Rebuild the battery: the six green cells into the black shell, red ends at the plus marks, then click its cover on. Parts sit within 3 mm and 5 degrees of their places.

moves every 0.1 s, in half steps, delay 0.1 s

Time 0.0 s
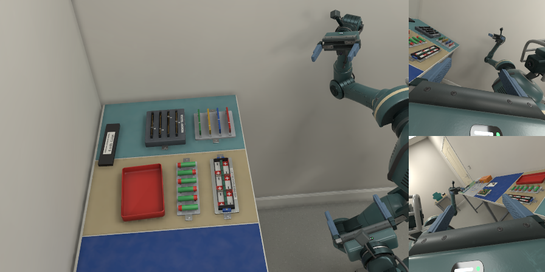C544 R593700538450507414419530550110e627771591 L579717403487507599593467514110e631773348

hold
R500496500 L500496500
R500486500e500486500 L500486500e500486500
R500470500e500472498 L500470500e502470500
R500458500e500458498 L500458500e502456500
R500450500e500448502 L500450500e498450500
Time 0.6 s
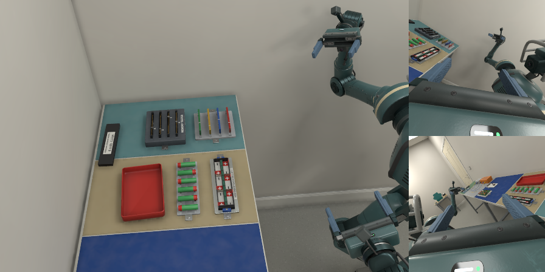C544 R593695538450507414418530549110e628767591 L579713403487506599593467514110e631770348

R500444500e503442506 L500444500e494448499
R500450500e502450504 L500450500e496454498
R500456500e500456502 L500456500e500458500
R500460500e500460500 L500460500e500460500
R500462500e500464498 L500462500e502462500
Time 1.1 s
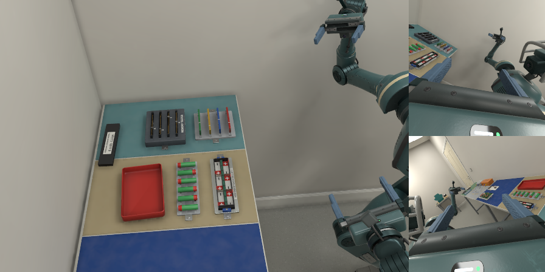C544 R593682538450507414418530549110e628754592 L579699403487507599593467514110e630757347

R500462500e500462498 L500462500e502460500
R500458500e500458500 L500458500e500458500
R500460500e500460500 L500458500e500458500
R500460500e500460498 L500460500e500460500
R500466500e497468494 L500466500e504464502
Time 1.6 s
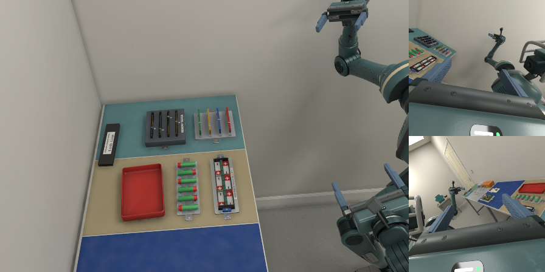C544 R593671538450507414418530549110e628743592 L579688403487507599593467514110e630746347

R500478500e495478492 L500478500e506474501
R500492500
hold
hold
hold
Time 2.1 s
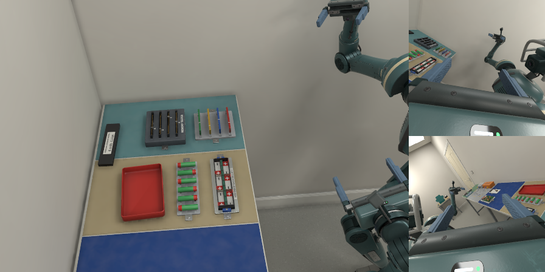C544 R593667538450507414419530550110e627738591 L579685403487507599593467514110e631741348

hold
B501500500
B508502499
B520504499
B533506498
B544508497
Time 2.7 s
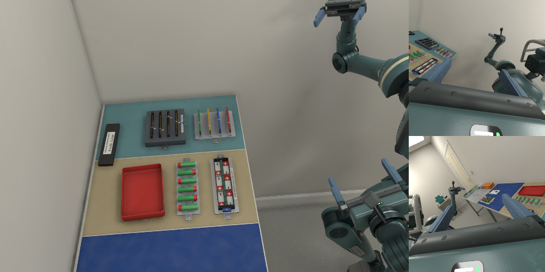C544 R588667536450507414419530550110e624738590 L574684402487507599593467514110e628741347

B553510496
B559511496
B562512496
B563512496
B562512496
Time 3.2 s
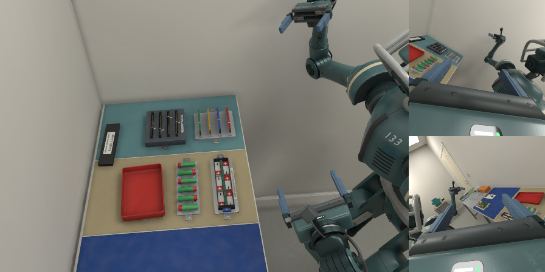C544 R559667529449507415419530551110e598738583 L543685395489507599594467513110e598741340

B558511496
B552510497
B543508498
B533506498
B520504498
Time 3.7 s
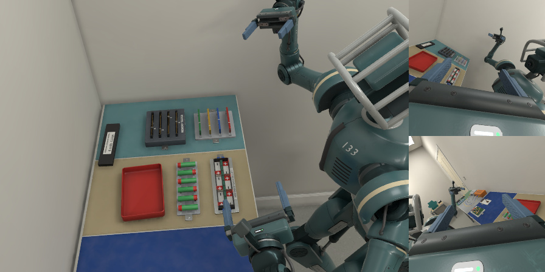C544 R531667522448507415420530552110e567738575 L513685388490507599594467511110e564741332

B508502499
hold
hold
hold
hold
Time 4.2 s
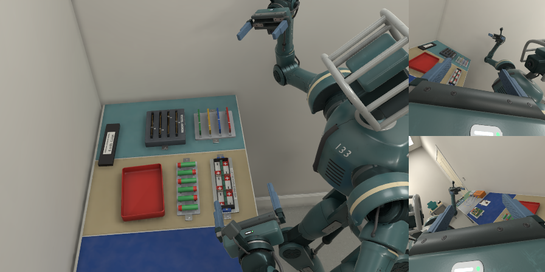C544 R530667522447507415420530552110e566738575 L512685388490507599594467511110e562741331

hold
hold
R476510484501500494460
R450522469502498486460
R429534455502498478460
R418538448501498476460
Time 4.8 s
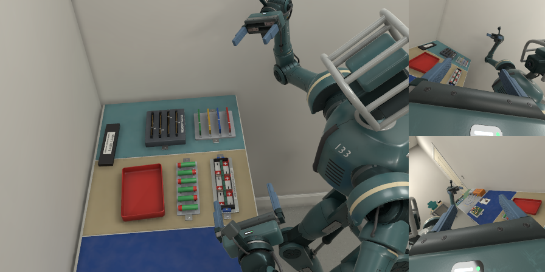C544 R523670518449511415422535552091e566737575 L512685388490507599594467511110e562741331

R416542445503498474460
R414546447505498473460e491452511
R414552451505500475460e472460499
R414556453507502475500e452476487
R416560453509504473500e435490473
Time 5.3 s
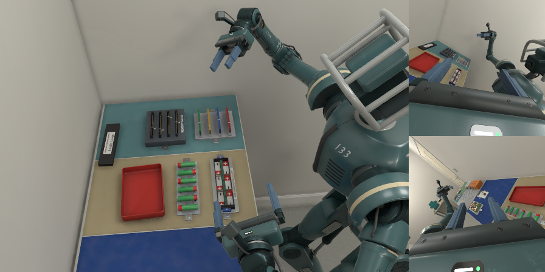C544 R500683504455527415431551552046e565727578 L512685388490507599594467511110e562741331

R419564454511506475500
R423570458514508476500
R425578462516508476500
R430584467518510476500
R435592473522512476500
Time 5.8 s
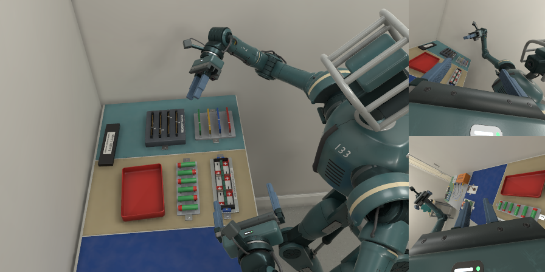C544 R479702493459547422447558562029e548727569 L512685388490507599594467511110e562741331

R444598482526514479500
R453604489528516481500
R464606498531516485500
R473606507533518486500
R483604514533518490500
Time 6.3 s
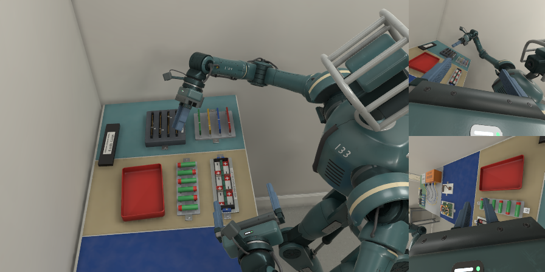C544 R466729489460571442467548581029e539728561 L512685388490507599594467511110e562741331

R490604521533518492500
R499600526534516494500
R505598530534516496500
R512594533534518498500
R516592536534516498500
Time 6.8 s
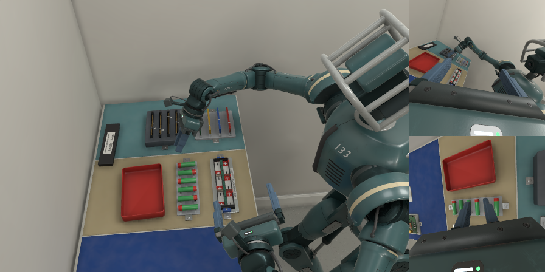C544 R465759497458588477485518597029e540733560 L512685388490507599594467511110e562741331

R518580534530514499500
R515564529526512499500
R510538517
R503512506506502499500
hold
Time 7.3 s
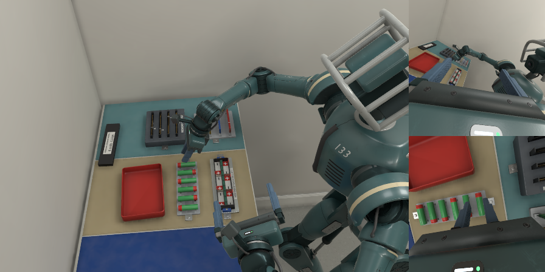C544 R468772503457590497494500600029e541736560 L512685388490507599594467511110e562741331

R500500500500500500500
hold
R500502500
R498514500
R498530502500502500500
R498540502
R498538502498502500500
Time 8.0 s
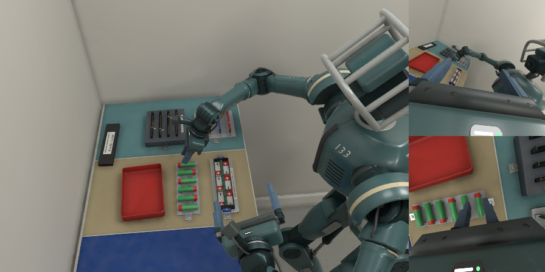C544 R468776503457590498494500600029e541737560 L512685388490507599594467511110e562741331

R498532500
R498522500
R500512500
hold
hold
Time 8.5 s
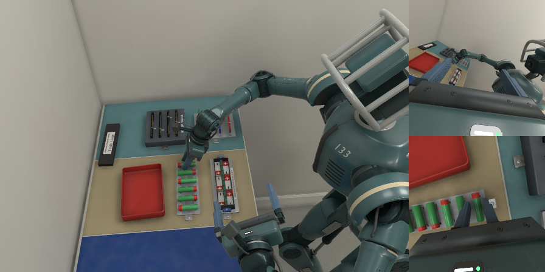C544 R468783504457590497495501600029e543740559 L512685388490507599594467511110e562741331

R500500500500500500484
hold
hold
hold
hold
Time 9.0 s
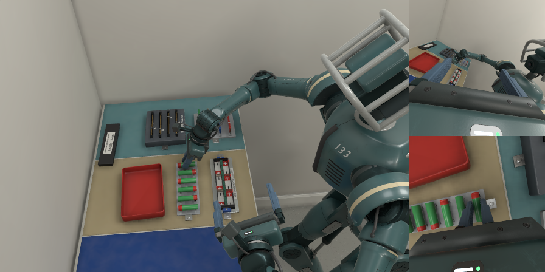C544 R468783504457590497495501600017e543740559 L512685388490507599594467511110e562741331

R500500500500500500495
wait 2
R502472500502496500500
R506446497502492500500
R512446497502480498500
R520466496502470498500
R522482496502464498500
R523490493502462498500
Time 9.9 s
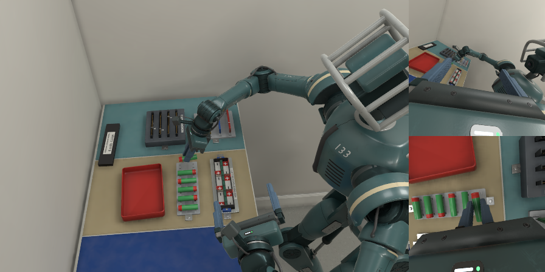C544 R470773503459591493482499598017e543736562 L512685388490506599594467511110e562741331

R523496493504462498500
R523500493504462498500
R523500493502462498500
R526500495502462498500
R526502495502464498500
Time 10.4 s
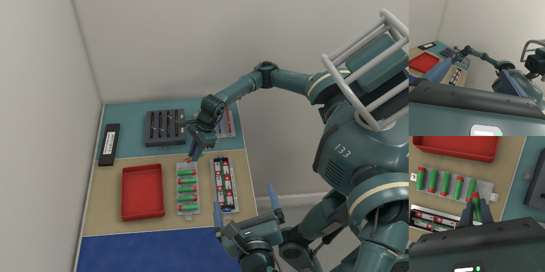C544 R477772501465592482449498586017e546733565 L512685388490507599594467511110e562741331

R524502495504462498500
R524502495504462498500
R526500495502464496500
R526502495502462496500
R526502495504462498500
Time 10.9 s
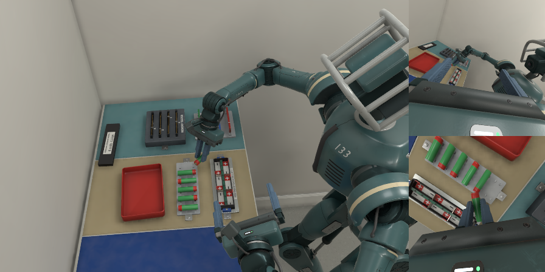C544 R483773500475593474423497563017e549732568 L512685388490507599594467511110e562741331

R526502497504462498500
R526500497504462498500
R526500497502462498500
R526502495502462498500
R526502497504464498500
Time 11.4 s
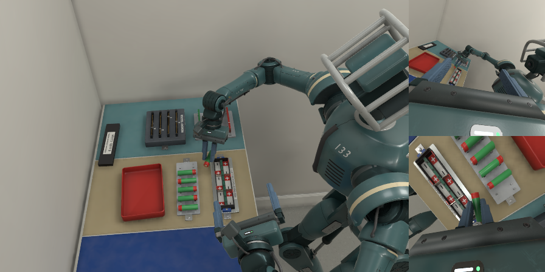C544 R490773499488594470405498532017e549731568 L512685388490507599594467511110e562741331

R526502497504462498500
R526500497502462498500
R522502498502466498500
R514502499502478498500
R506500499
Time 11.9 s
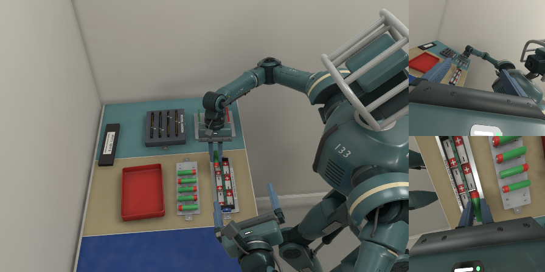C544 R497774498500595470400499497017e548731568 L512685388490507599594467511110e562741331

hold
hold
R500514500
R500528498
R501530494
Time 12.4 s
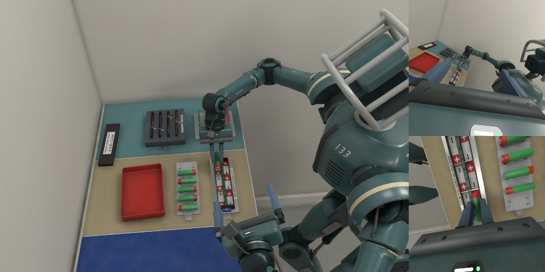C544 R498776498502595470400500495017e549732568 L512685388490507599594467511110e562741331

R499522492
R499516494498500500500
R500512496494500501500
R500508500488502499500
R500506502484502500500
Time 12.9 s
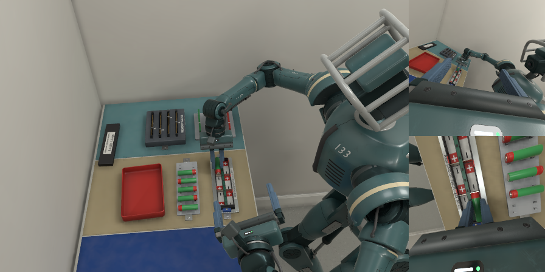C544 R498781496501595468400500495017e549734567 L512685388490507599594467511110e562741331

R500504502488500499500
R500500502
hold
hold
R500500500500500500510
R500500500500500500505
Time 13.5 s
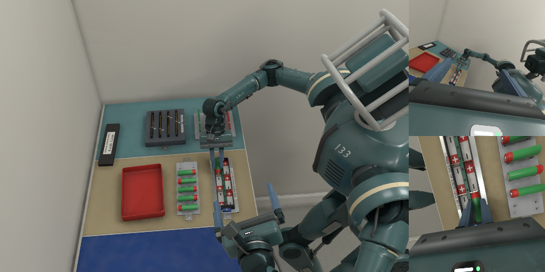C544 R498781497502592461400500496017e552734569 L512685388490507599594467511110e562741331

hold
hold
R500496500
R496478498500506500500
R490458497498514500507
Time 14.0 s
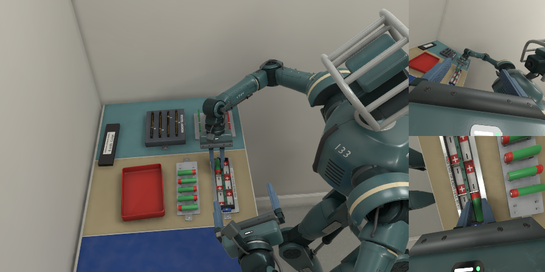C544 R498781497502592461400500496022e552734569 L512685388490507599594467511110e562741331

R483460496498524500500
R477476496500532500500
R475490497500536500500
R475496497500538502500
R475498495498538502500
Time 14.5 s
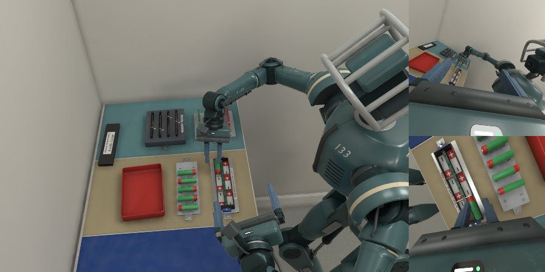C544 R493773496492592461402500519029e551732569 L512685388490507599594467511110e562741331

R475500495498536500500
R474502497498536500500e494498497
R474502499500538500500
R476502499500538500500
R475502497500536502500
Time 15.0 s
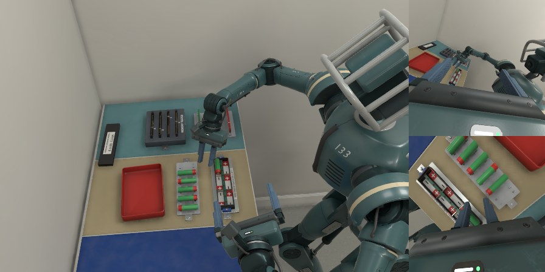C544 R485773495478591466416500554029e549733567 L512685388490507599594467511110e562741331

R475504497500536502500
R476502499498538500500
R476502499498538500500
R476502499500536502500
R478504498500536502500
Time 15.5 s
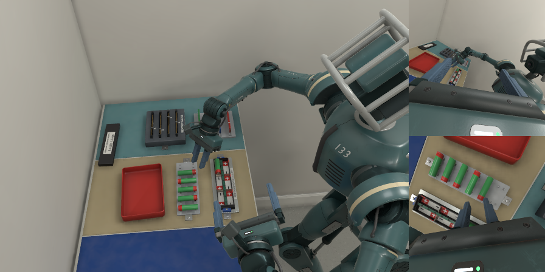C544 R480774495468591474436500577029e546734565 L512685388490507599594467511110e562741331

R478502498500536500500
R476502499498538500500
R476502499498538500500
R478502500500536500500
R478502500500536502500
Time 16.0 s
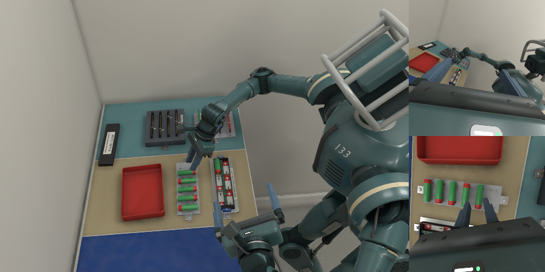C544 R473775494460591485466500594029e542737560 L512685388490507599594467511110e562741331

R478502498500536502500
R480502498500534500500
R486500500500522500500
hold
hold
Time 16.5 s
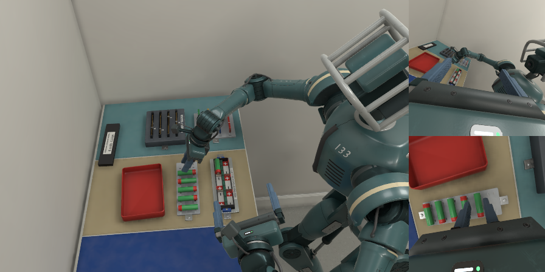C544 R468775494457590498495500600029e537739554 L512685388490507599594467511110e562741331

hold
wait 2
R502518500
R502536500
R500538500
R500530500
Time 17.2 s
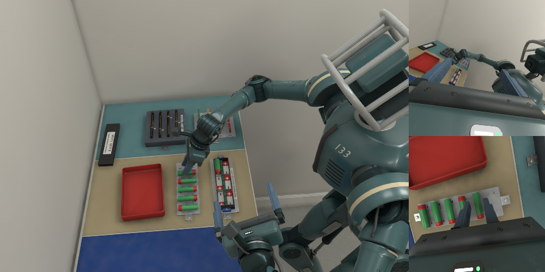C544 R468780494457590498495500600029e538740554 L512685388490507599594467511110e562741331

R502516500
hold
hold
R498500500500500500484
hold
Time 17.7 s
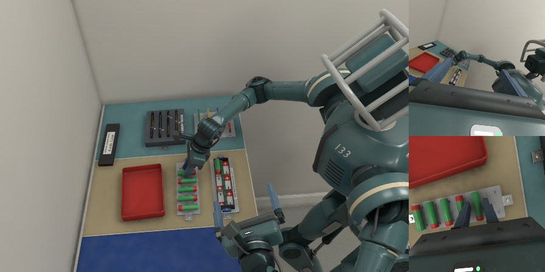C544 R468783494457590498495500600026e538742554 L512685388490507599594467511110e562741331

R500500500
hold
hold
R500500500500500500495
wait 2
R502472500500498500500
R506448501500492500500
R516448502502480498500
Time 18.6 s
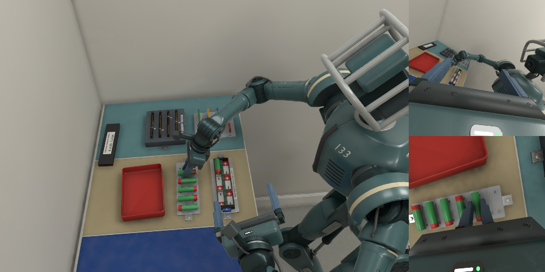C544 R469781494457590498494500600017e538741554 L512685388490507599594467511110e562741331

R526468501502468498500
R528482501502462498500
R528492503502462498500
R528498503504462498500
R528502503504464498500
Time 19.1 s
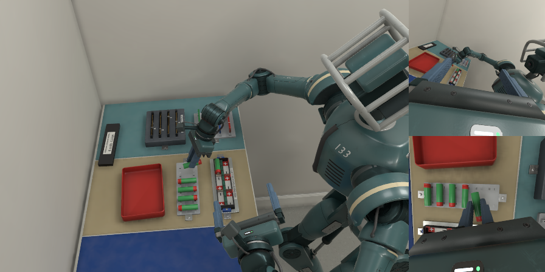C544 R475773495460591488467499595017e541736560 L512685388490507599594467511110e562741331

R530502503502462498500
R530502503502462496500
R530502503502462496500
R530502503504462498500
R530502503504462498500
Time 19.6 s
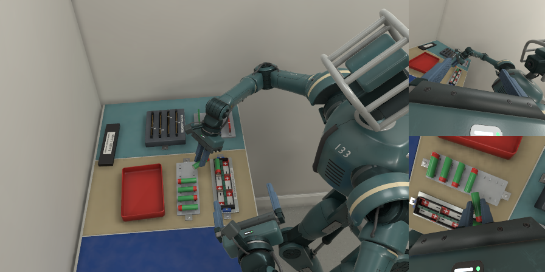C544 R482773495469592478437498578017e546734565 L512685388490507599594467511110e562741331

R530502503502464498500
R531502505502464498500
R531502505502462498500
R531500505504462498500e509486511
R531500505504462498500
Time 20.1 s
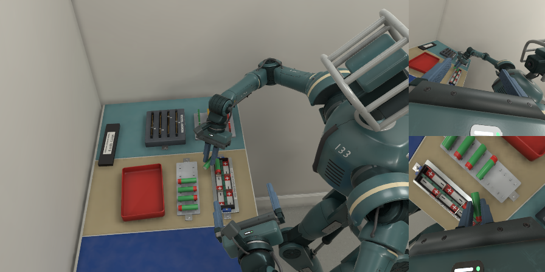C544 R491774496480594471415497552017e550732569 L512685388490507599594467511110e562741331

R531502505502462498500
R533502505502464498500
R531500505504464498500
R531500505504462498500
R531502507502462496500
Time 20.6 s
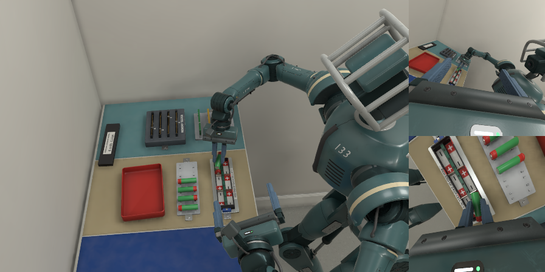C544 R499774497492595469402498520017e552730571 L512685388490507599594467511110e562741331

R529502507502466496500
R519502504502478498500
hold
hold
hold
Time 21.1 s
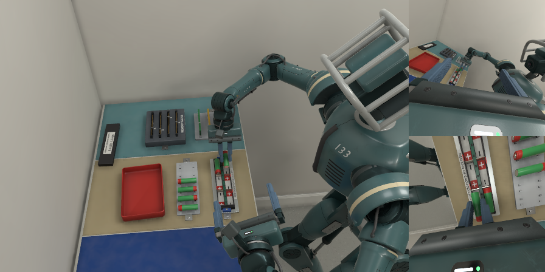C544 R505774498502595470400500496017e553730571 L512685388490507599594467511110e562741331

R500510498
R500520496500500502500
R499524494
R501522494
R499516494496500500500
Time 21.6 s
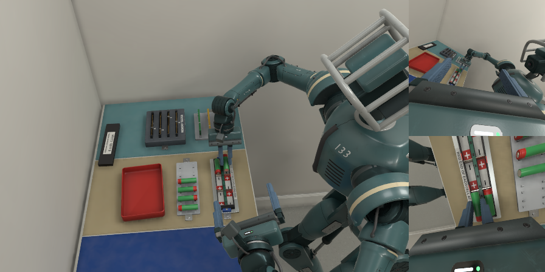C544 R505778497501595470400500496017e553731571 L512685388490507599594467511110e562741331

R500512496492500499500
R500508500488500499500
R500506504484500500500
R500504502488500499500
hold
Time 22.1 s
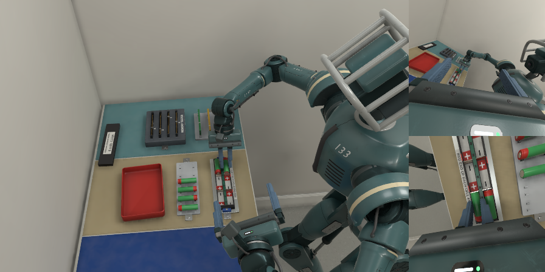C544 R505781497501592461400500496017e556732572 L512685388490507599594467511110e562741331

hold
hold
R500498500500502500510
R500498500500500500505
R498496500
R494476499500506500500
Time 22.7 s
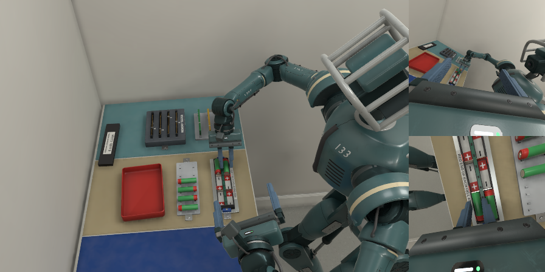C544 R505781497502592460400500496022e557732573 L512685388490507599594467511110e562741331

R489456495500514500507
R481458492500524502500
R475474489498532500500
R470488487498536500500
R468496487498538500500
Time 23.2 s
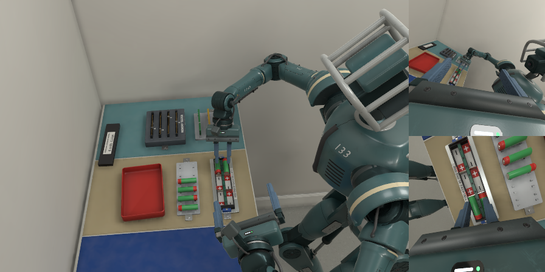C544 R501773496495591460401500512029e555730572 L512685388490507599594467511110e562741331

R468502487500538500500
R469502489500536500500
R469502489500536502500
R471502489500538502500
R471502489500536500500
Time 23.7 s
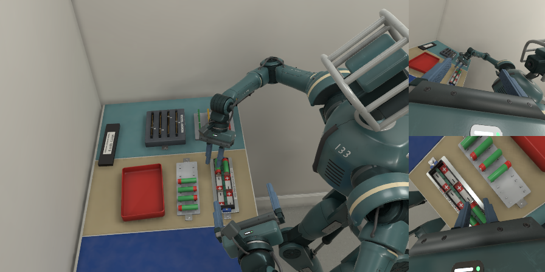C544 R492773492480591464412499548029e551733569 L512685388490507599594467511110e562741331

R471502489498536500500
R469504491498538500500
R471504489500538500500
R471502489500536502500e476502478
R471502491500538502500
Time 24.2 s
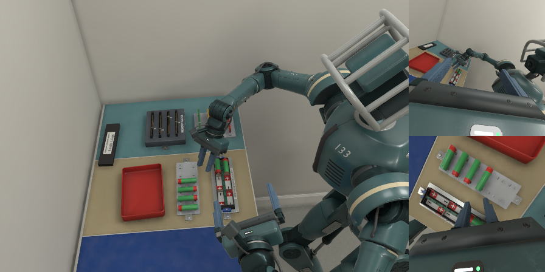C544 R485774490470591471431500572029e546735565 L512685388490507599594467511110e562741331

R471502491500538500500
R471502491500536500500
R469502491500536500500
R471502491498536500500
R471502491498538502500
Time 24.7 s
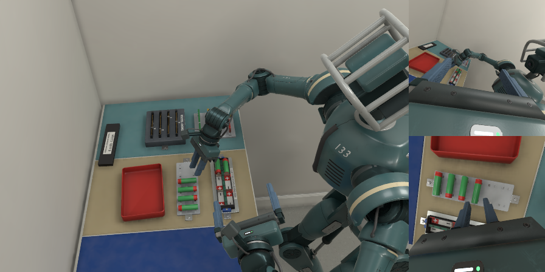C544 R477774487461591483459500591029e540737558 L512685388490507599594467511110e562741331

R473502491500538502500
R473502491500536500500
R475502493500534500500
R483502496500522500500
hold
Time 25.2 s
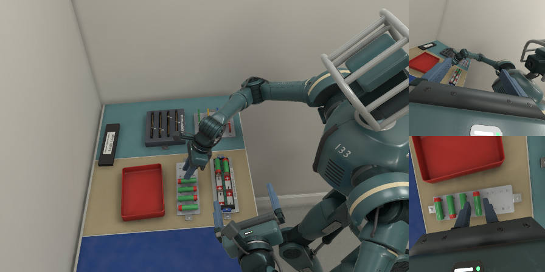C544 R470775485457590496492500600029e533739549 L512685388490507599594467511110e562741331

hold
hold
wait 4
R502518500
R502536498
R500538498
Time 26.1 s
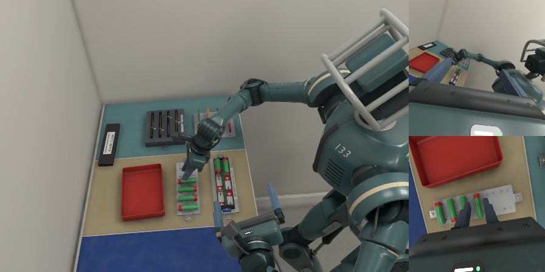C544 R469776485457590498495500600029e533740548 L512685388490507599594467511110e562741331

R498528500
R500516500
R500506500
hold
R500500500500500500484
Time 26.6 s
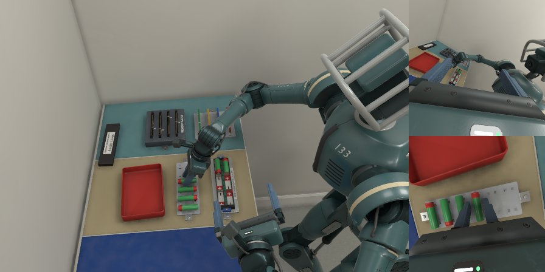C544 R469783485457590498495500600029e534743548 L512685388490507599594467511110e562741331

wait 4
R500500500500500500495
hold
hold
R502474500502496500500
R506450499502490500500
